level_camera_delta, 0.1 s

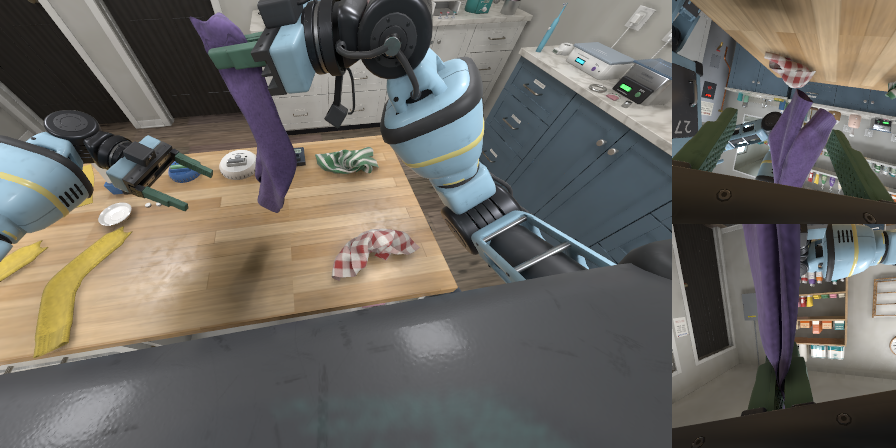R -139 120 342, -96 19 21, -18 16 -97, 4. L -290 353 340, 89 42 -21, 23 -1 97, 84. Base. Head -10 55. Camera 1381, 0 82 58, 100 0 0

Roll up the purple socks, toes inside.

R500500501500500500496 L532498521499507496509 B500500500
